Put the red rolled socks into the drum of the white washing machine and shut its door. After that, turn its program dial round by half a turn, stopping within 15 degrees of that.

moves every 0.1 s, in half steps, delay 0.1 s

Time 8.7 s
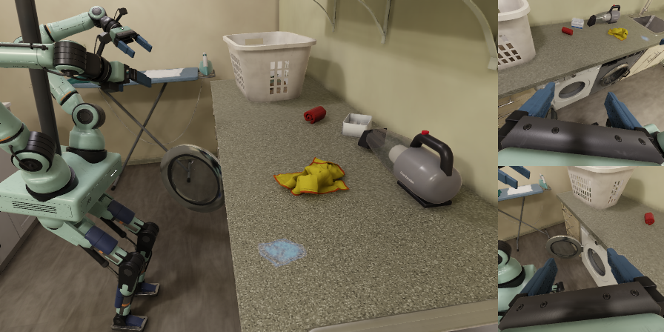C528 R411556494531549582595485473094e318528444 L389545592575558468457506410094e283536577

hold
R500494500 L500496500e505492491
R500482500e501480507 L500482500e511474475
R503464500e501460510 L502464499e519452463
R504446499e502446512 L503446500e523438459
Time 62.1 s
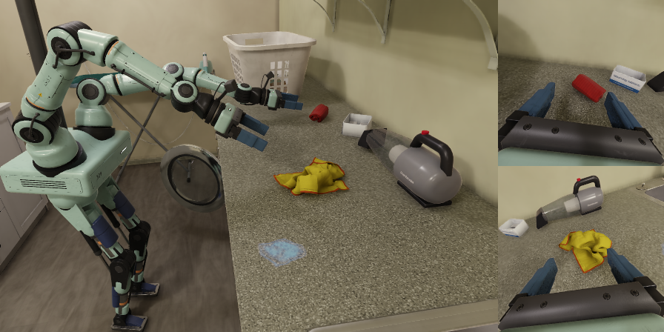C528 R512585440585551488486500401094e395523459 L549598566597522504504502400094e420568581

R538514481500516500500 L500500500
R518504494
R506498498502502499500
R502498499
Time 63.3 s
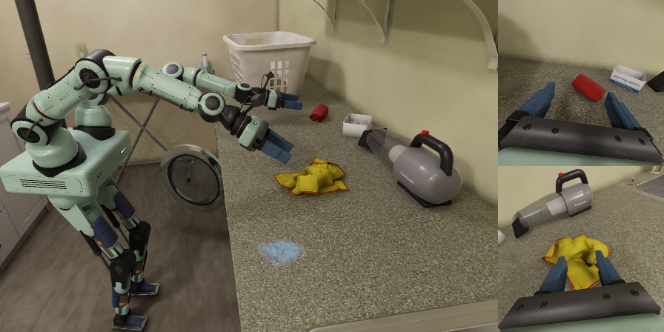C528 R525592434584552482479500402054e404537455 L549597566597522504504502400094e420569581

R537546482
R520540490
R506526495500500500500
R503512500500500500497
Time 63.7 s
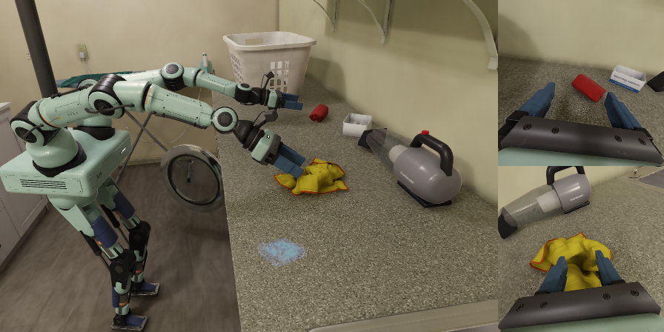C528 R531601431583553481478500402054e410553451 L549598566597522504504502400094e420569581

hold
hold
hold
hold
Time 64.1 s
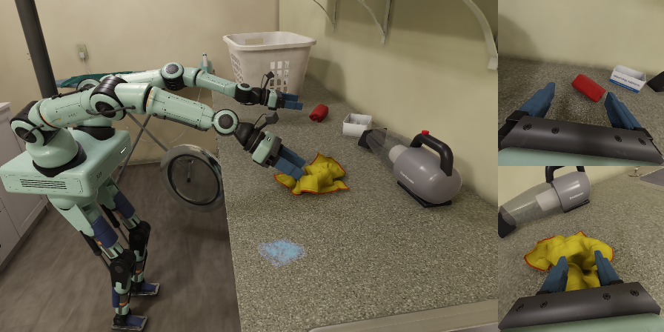C528 R532602431583553481478500402051e410554451 L549598566597522504504502400094e420569581

hold
hold
hold
hold
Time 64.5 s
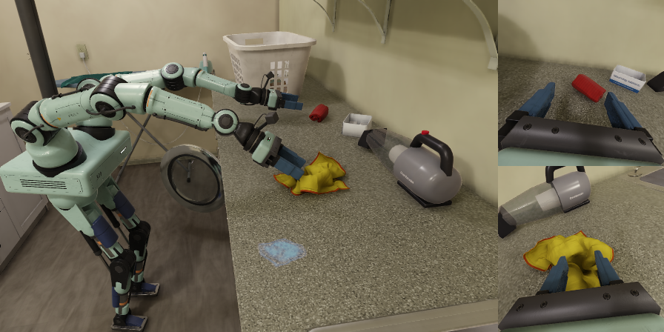C528 R532602431583553481478500402051e410554451 L549598566597522504504502400094e420569581

hold
R500504500
R499510498500498500500
R500514500
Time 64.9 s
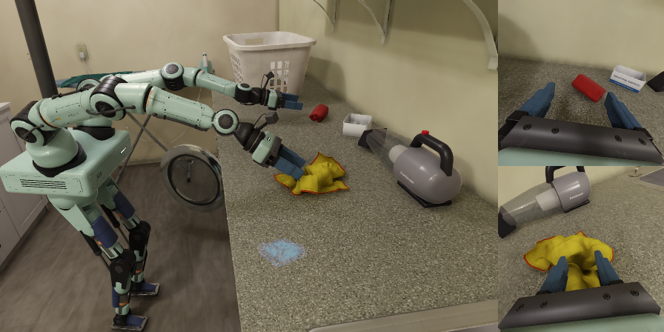C528 R532602431583553482478500402051e410554451 L549598566597522504504502400094e420569581

R499514498
R500514500
R500514500
R500516500
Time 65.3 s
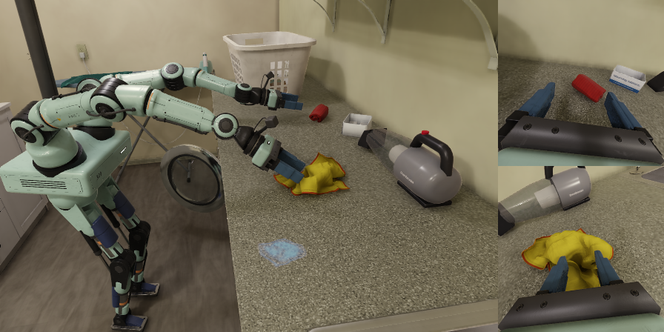C528 R531605431583553482479500402051e411555451 L549597566597522504504502400094e420569581

R500514500
R500514500
R500514500
R500514500
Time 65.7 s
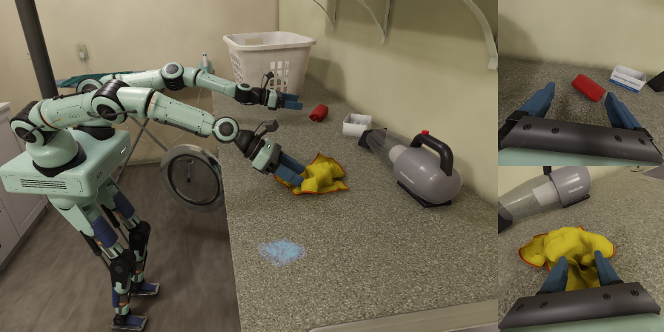C528 R531607431583553482479500402051e411556451 L549597566597522504504502400094e420569581

R500514500
R500514500
R498514501
R500514500
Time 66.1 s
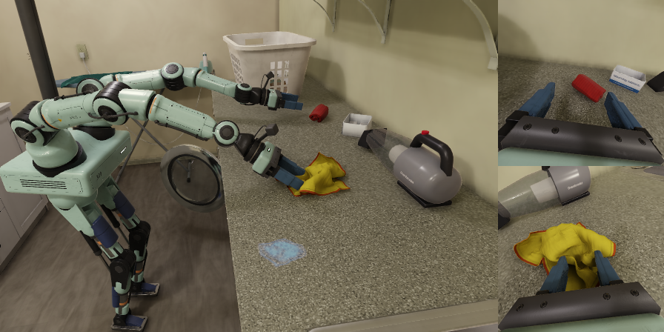C528 R531610431583553482479500402051e411557452 L549598566597522504504502400094e420569581

R500514500
hold
hold
R500500500
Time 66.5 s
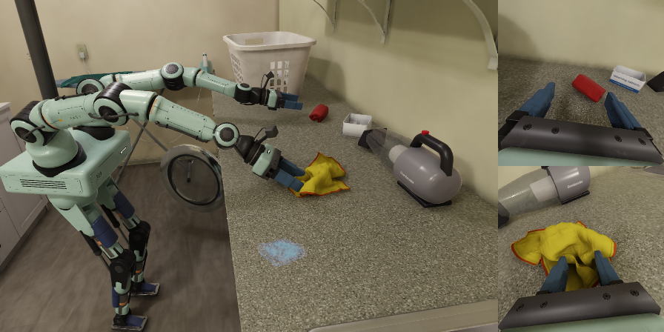C528 R531610431583552482479500402051e412558452 L549597566597522504504502400094e421569581

hold
hold
hold
hold
R500502500
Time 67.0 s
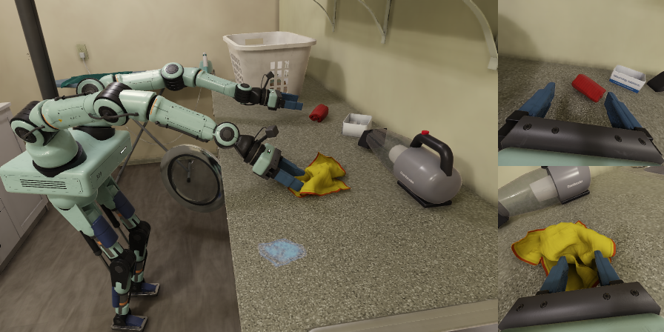C528 R531610431583553482479500402051e412558452 L549598566597522504504502400094e420569581

R498492501
R496474501
R492450503
R489432506500498500500
R484430512500492497505
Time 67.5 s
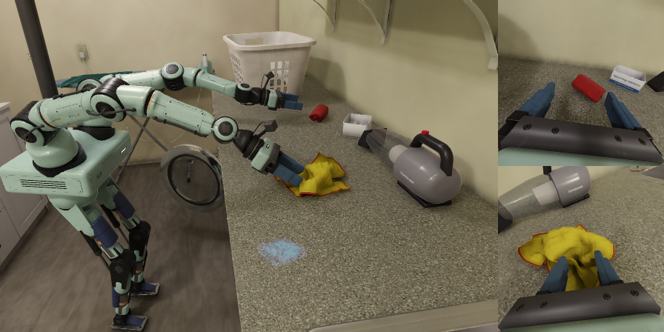C528 R531605431583553482479500402051e411555451 L549598566597522504504502400094e420569581

R477440523502482493500
R471454535506472488509
R466466544506464485500
R463472551507460482505
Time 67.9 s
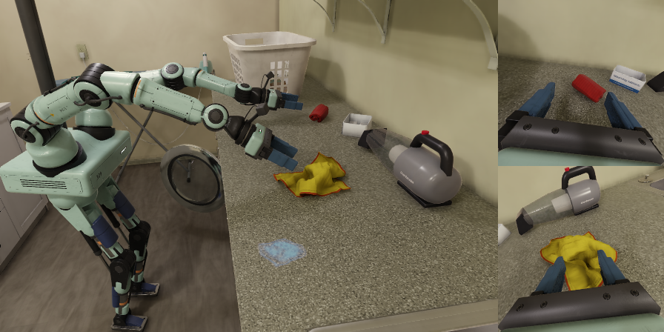C528 R526594437588548496493503400061e403543444 L549598566597522504504502400094e421569581

R463474554507460482500
R463474554507460482505
R465472552507460482500
R462470549505460481506e456598400
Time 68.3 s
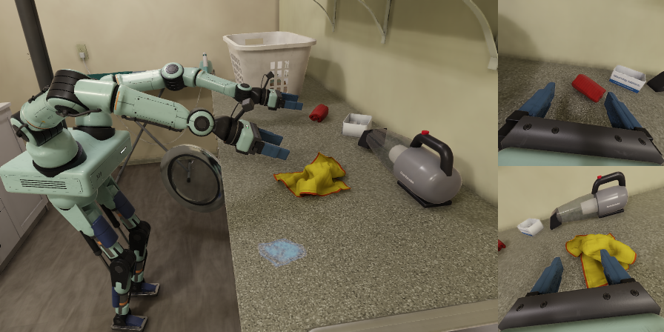C528 R519590447590539519518506402071e394548427 L549598566597522504504502400094e420569581

R463466546505460481500
R460466546505460481505
R457468546508460481500
R457470546508460481505
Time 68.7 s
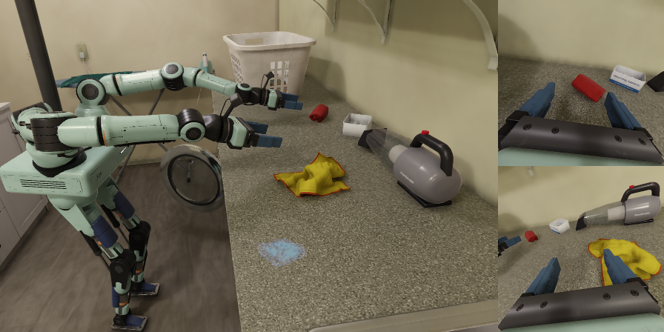C528 R512584455587528542542506409082e388568414 L549598566597522504504502400094e420569581

R457472546508458481500
R458472547507458482505
R457472546507460482500
R459474545507464482500
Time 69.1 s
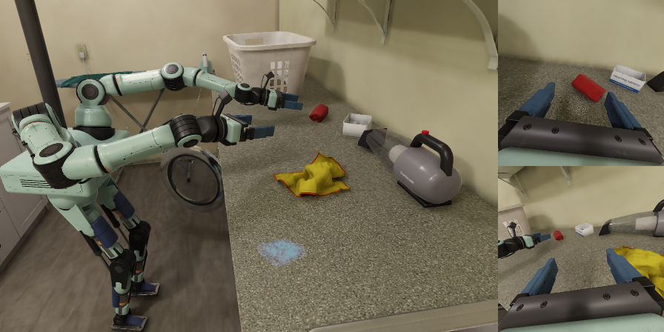C528 R504579463576516563564503423092e388585414 L549598566597522504504502400094e420569581

R468478537505470486500
R478486527504478489500
R488492514
hold
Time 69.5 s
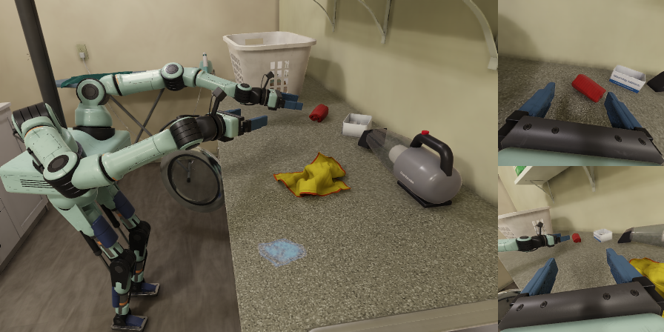C528 R500576469566509574575500433092e389591416 L549598566597522504504502400094e420569581

hold
hold
hold
E510500
R500500500 E534501
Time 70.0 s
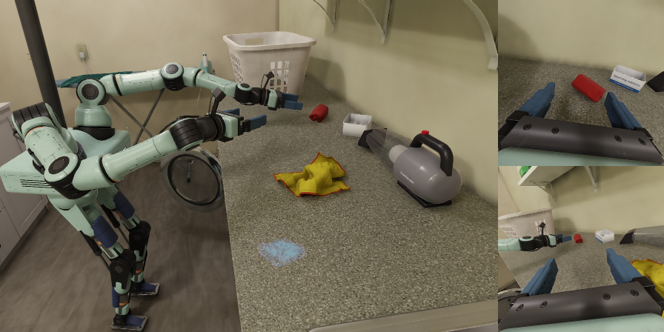C528 R499576469566509574575500434092e389591416 L549598566597522504504502400094e420569581

E568503
E602505
E629506
E644507
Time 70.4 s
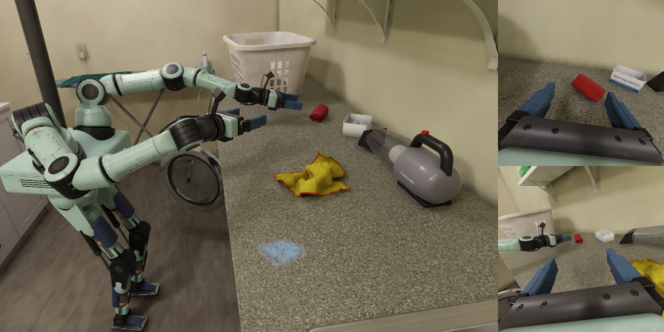C528 R499576469566509574575500434092e389591416 L549598566597522504504502400094e420569581

E646507
E633506
E606505
E570503
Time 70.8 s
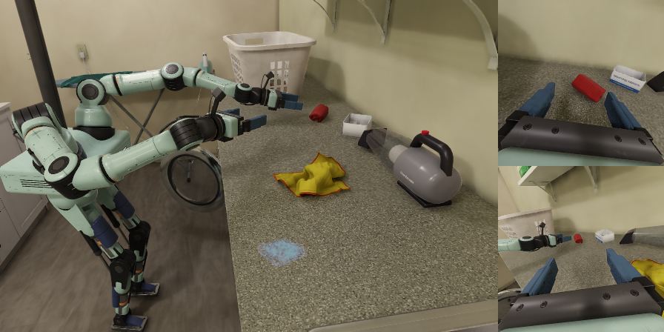C528 R499576469566509574575500434092e389591416 L549598566597522504504502400094e420569581

hold
hold
hold
hold
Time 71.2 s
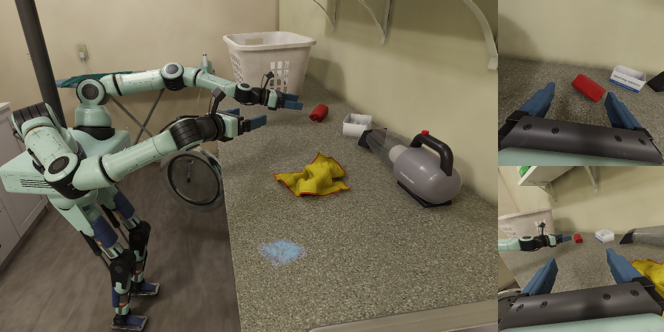C528 R499576469566509574575500434092e389591416 L549598566597522504504502400094e420569581

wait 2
L490480502501502503500
L478458506500504504495
L460424512501506509500
L447406513501510513497
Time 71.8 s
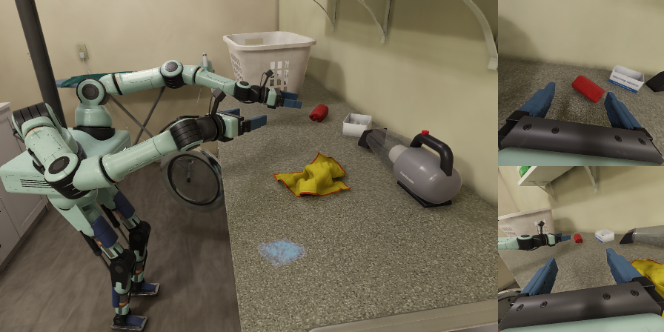C528 R500576469566509574575500434092e389591416 L547593567597523503503503400089e418561585

L440390514500510515500
L439390516502512516497
L443398513501510513500
L449404514502508512500e445408501
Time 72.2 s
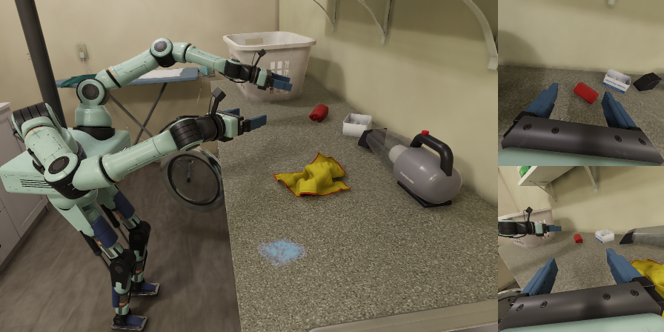C528 R499576469566509574575500434092e389591416 L537574569595532497496503400083e408538588

L449410518499508513496e448440526
L444404525500510515500e449460550
L436402534499512517496e447472560
L430402544501514518500e447480560
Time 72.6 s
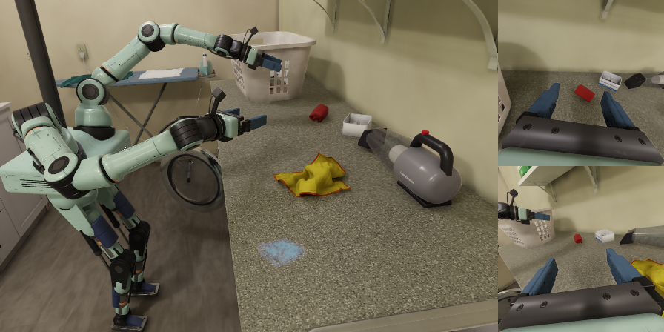C528 R499576469566509574575500434092e389591416 L527557573592539493491503400075e399528595

L430414560501514518496
L432430580501514518500
L436448597501514518496
L441468612501514518500
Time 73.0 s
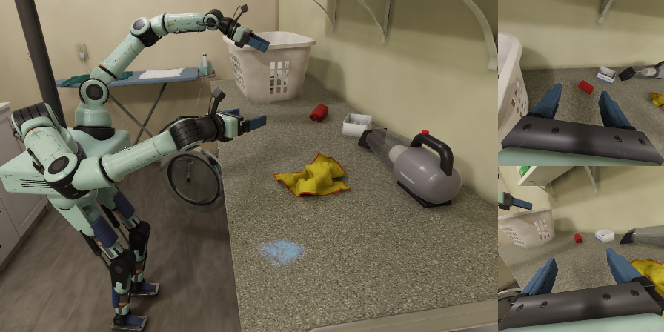C528 R499576469566509574575500434092e389591416 L516543582587547487483502401071e392527602

L447484619502512516496
L450494622500512515500
L453498613501510513500
L463500591500508511500
